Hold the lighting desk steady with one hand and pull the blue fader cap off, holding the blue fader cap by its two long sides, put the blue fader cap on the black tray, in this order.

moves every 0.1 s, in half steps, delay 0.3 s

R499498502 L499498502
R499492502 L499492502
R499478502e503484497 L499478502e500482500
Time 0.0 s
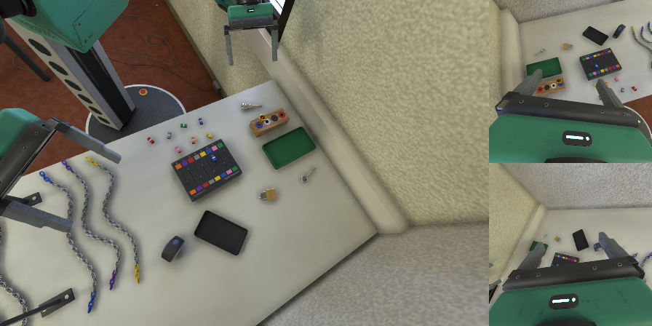C569 R457590268577554467447528420110e322566274 L525619364518565426402515489110e511647472

R499462502e503464497 L499462502e498464501
R497452503e501452498 L499454504e499454502
R497458505e501458498 L499460504e499460502
R499472504e503472497 L499472502e498474501
R501488502
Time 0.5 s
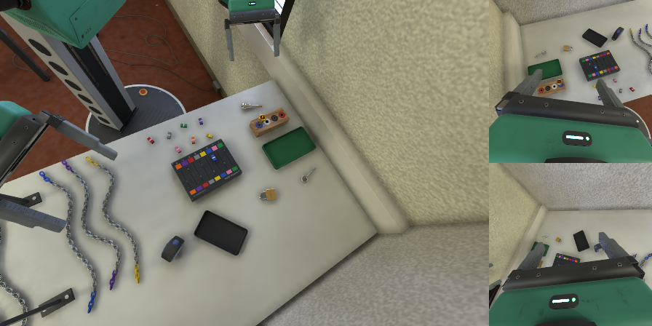C569 R457583268577554467447528420110e322560274 L525612364518565426402515489110e511640472

hold
hold
hold
hold
R496514501503498495460 L498510494503500503460
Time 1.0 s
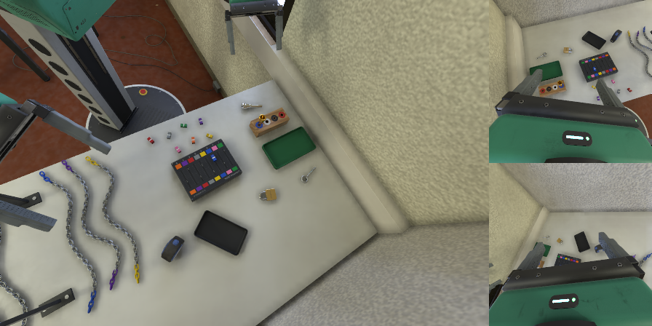C569 R457580268577554467447528420110e322556274 L525609364518565426402515489110e511637472

R494536500506494492460 L495522483506500507460
R493558496507490488460 L494538471510500512460
R494576493510488485460 L491548461513498515460
R499594496512488484466e488524501 L491560453516498518460
R504604501514490484500e500552485 L490564449516498520460
R515608510514496490500e513578467 L491566446519498522471
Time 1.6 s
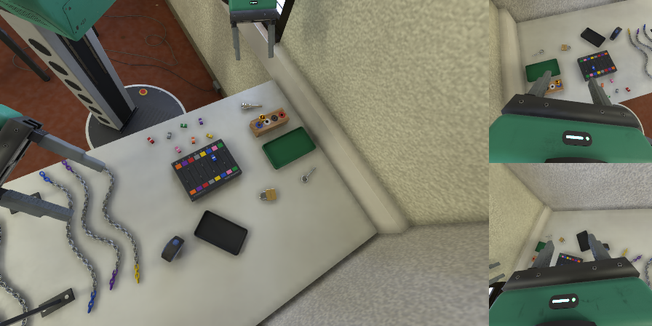C569 R456590267582550474453535419051e317555278 L524615359514570430401510490059e511638466

R527606523512502497500 L489566447519498524500
R544596537510510506500 L490564449519500522500
R553588547508516514500 L490566451517498522500
R560576556505520524500 L490564449517498522500e486502435
R563568561504520528500 L490564449519498522500e483500432
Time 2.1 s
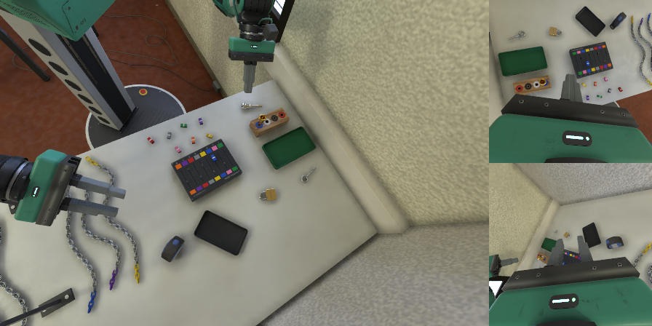C569 R462619270587545482459549423028e324573269 L522634343498583445401490488000e509638452

R563564567505520532500 L487564448518498520500
R559562568505520534500 L489562447516498520500
R556560571504518536500 L489562447516498520500
R556560573504516536500 L489562447516500518500
R552562574504514536500e683526506 L489562447513500515500
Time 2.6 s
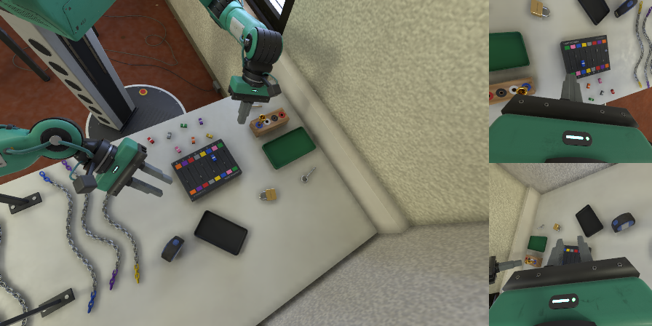C569 R477636284572564472437541434028e365583251 L519650330483589458405474484000e505637435

R549564576505510538500 L492560448510498514500
R546564574507508538500 L491552455507498509500
R544566573506508536500 L493542462505498505500
R537558564505506532500 L495528474
R528548554505502526500 L497518482500500500500
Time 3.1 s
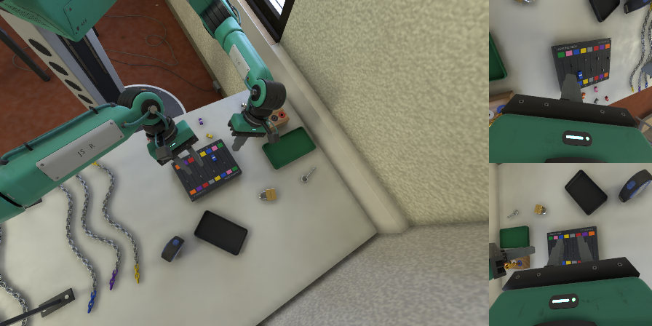C569 R493655304539586468418517445028e411590253 L516669314468590469410461479000e500633418

R520534540505500519500
R513522525503500512500 L498500501500500500500
R506512515502502506500
hold
R499498502500500500500
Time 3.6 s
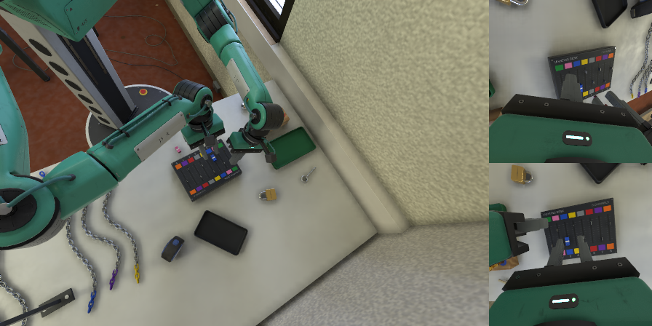C569 R500667316520594471415501447028e431596262 L516674310467590471411461479000e497630412

hold
L499498502
hold
R499496504
L499496502
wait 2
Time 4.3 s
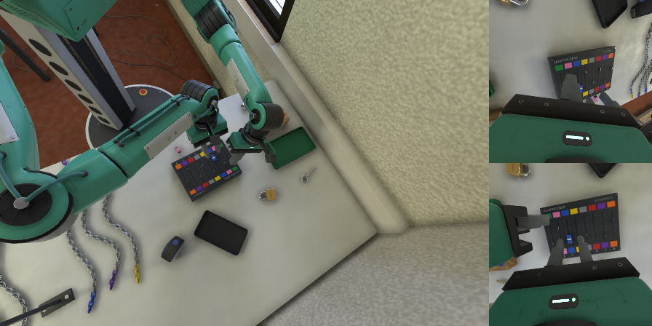C569 R500668317518594471415500448028e432597263 L516674310467590471411461479000e497630412

hold
R502508506 L493504498
R507520509 L490514493
R506532507 L490528493
R503538503 L495534497
R499532502 L498530501
R499520502e505504505 L499520502
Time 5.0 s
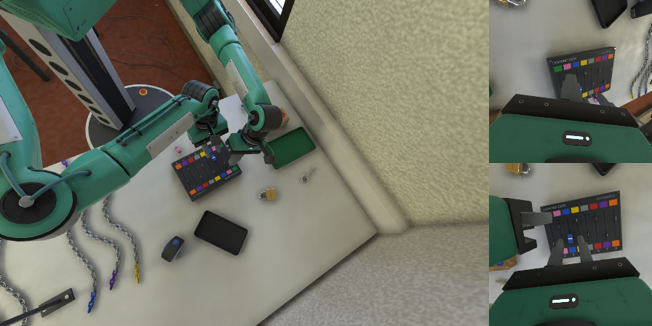C569 R502672318518594471415500448028e434599264 L515677308467590471411460479000e496630410

L499514502
L499512502
R499498502 L499512502
L499510502
L499512502
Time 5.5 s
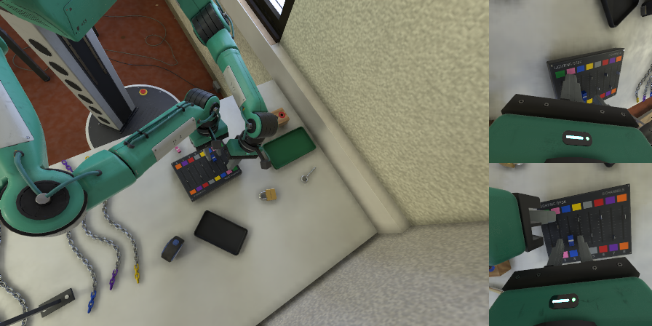C569 R502677318518594471415500448028e434600265 L514683308467590471411460479000e494631410

hold
hold
hold
hold
hold
hold
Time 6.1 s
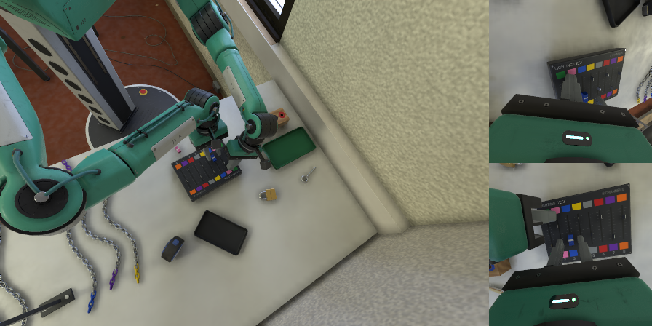C569 R502677318518594471415500448028e434600265 L514683308467590471411460479000e494631409

R502512499
R502526499
R500526500
R498518501
hold
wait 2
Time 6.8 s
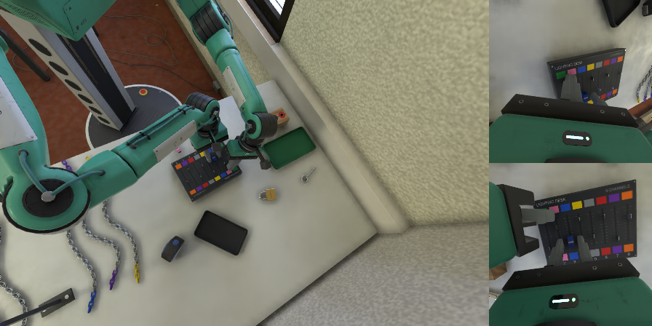C569 R502682318518594471415500448028e434603266 L514683308467590471411460479000e494631409

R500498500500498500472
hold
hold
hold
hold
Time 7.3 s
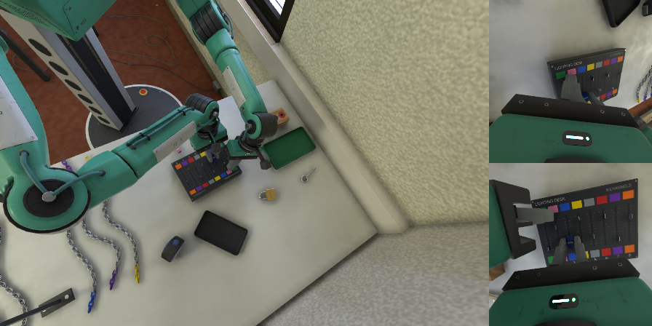C569 R502682318518594471415500447011e434603266 L514683308467590471411460479000e494631409

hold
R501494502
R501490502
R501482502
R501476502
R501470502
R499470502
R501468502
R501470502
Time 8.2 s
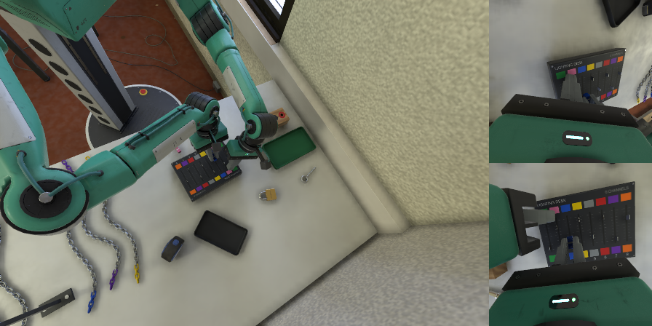C569 R502679318518594471415500447011e434601265 L514683308467590471411460479000e494631409

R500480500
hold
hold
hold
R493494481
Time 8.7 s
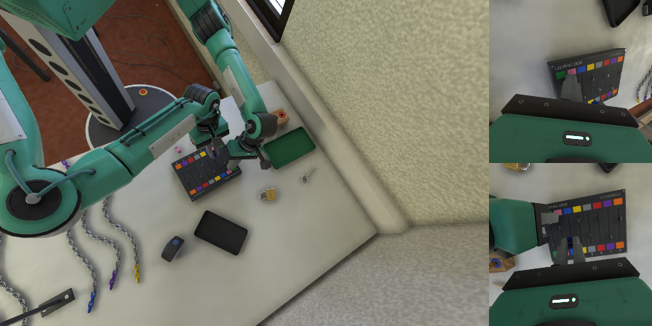C569 R502672318518594471415500447011e434598264 L514683308467590471411460479000e494631409

R486488458 L499510504
R485482432 L499496504
R486482415 L502478508e501502504
R490482401 L509452518
R496486397 L519434530500500500540
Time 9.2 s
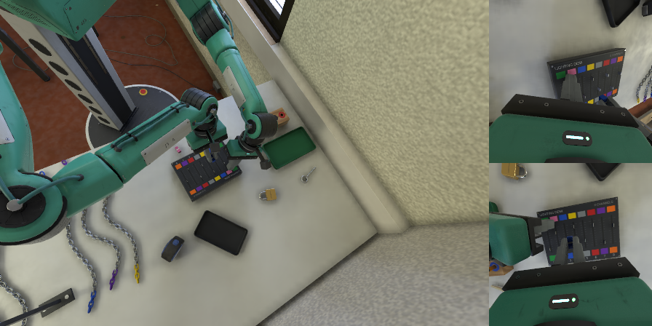C569 R500670309518594471415500447010e427596260 L514683308467590471411460479000e494631410

R503492395e451482481 L534430546
R511498393e463482486 L543436554
R515508394 L540454551
R517522398 L528472540
R519540407 L515484523
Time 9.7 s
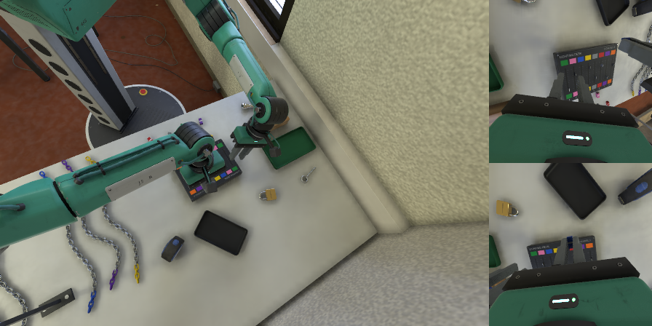C569 R500668282518594471415500447010e412591254 L521668317467590471411461478040e501630417

R517554422
R514564448
R507564473
R502552493498500499500
R500536500
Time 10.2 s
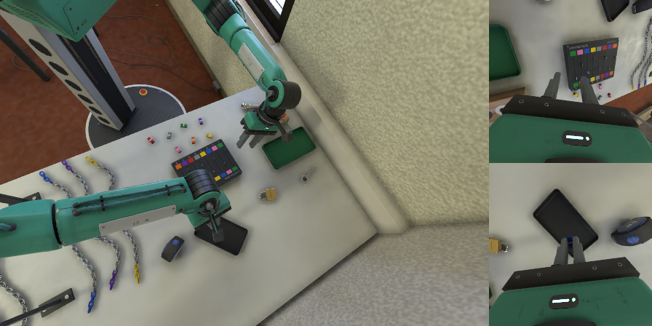C569 R505680259518594472415500447010e410594254 L526665321467590471411460478040e504630421

R499524502
R499512502
R499504502
hold
hold
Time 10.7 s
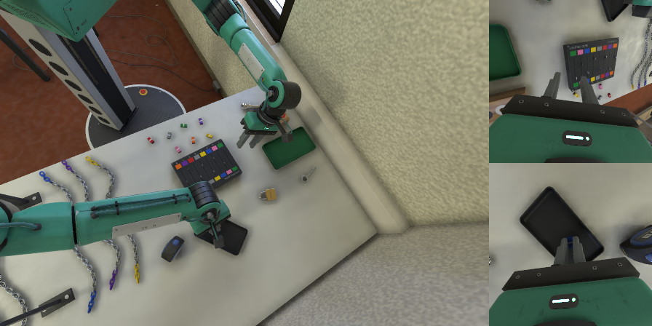C569 R505689258518594471415500447010e412599255 L526665322467590471411460478040e504630421

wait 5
R499498502500500500510
R499496502500500500504
hold
R499496502
R499498502500500500509
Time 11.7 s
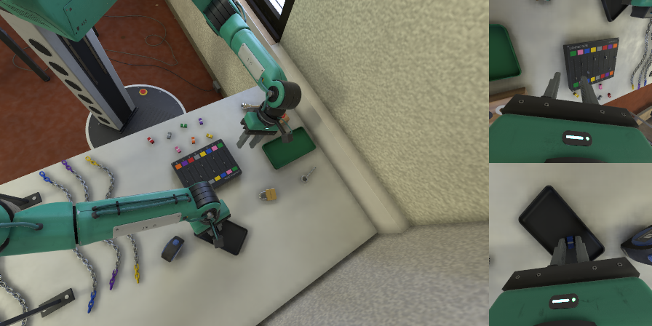C569 R505690258518594471415500447017e412599255 L526665322467590471411460478040e504630421

hold
hold
R499496502
R499484502
R497464505e499482496
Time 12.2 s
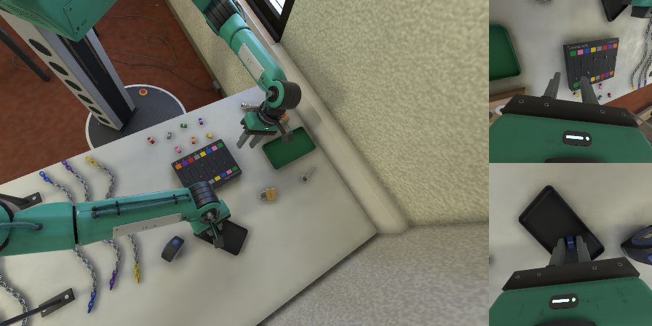C569 R505690258518594471415500447023e412599255 L526665322467590471411460478040e504630421

R494438510e491470492
R491412519e485466490
R485408527500500500517e483468490
R483424530e488472493
R486450523
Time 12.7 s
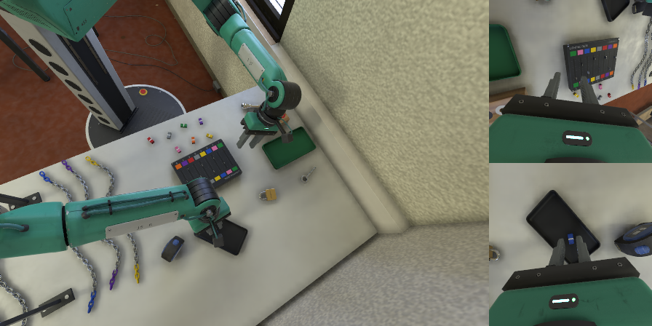C569 R504678259518594471415500447023e409593253 L526665321467590471411460478040e504630421

R493478512
hold
R499498502 L499498502
hold
hold
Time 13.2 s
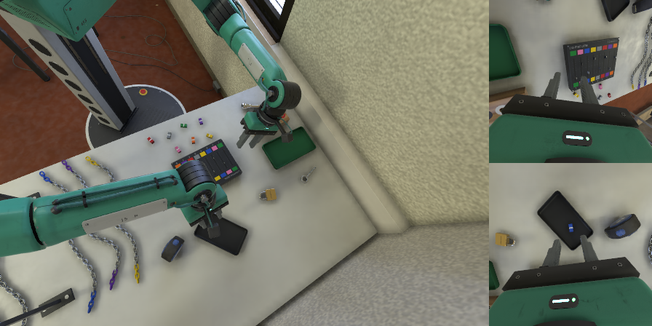C569 R502667264518594471415500447040e406589252 L526665322467590471411460478040e504630421

hold
hold
hold
hold
hold
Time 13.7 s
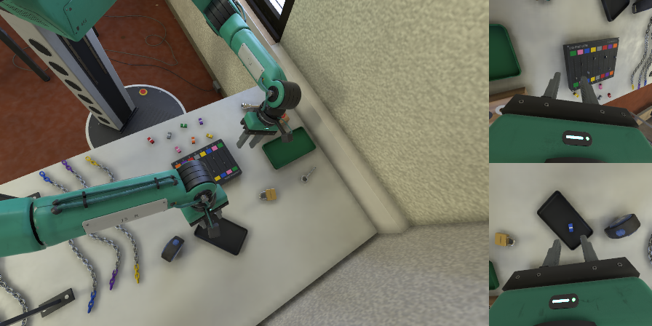C569 R502667264518594471415500447040e406589252 L525665322467590471411460478040e504630421

hold
hold
hold
hold
hold
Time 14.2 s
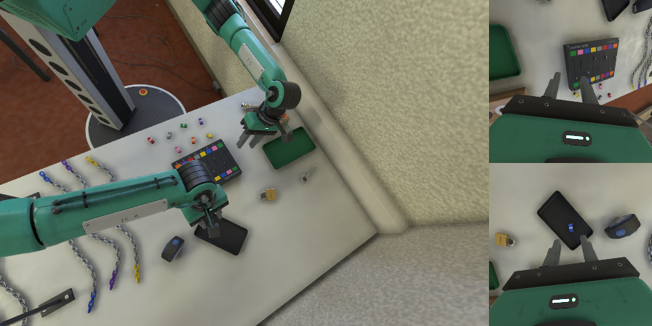C569 R502667264518594471415500447040e406589252 L525665322467590471411460478040e504630421

done
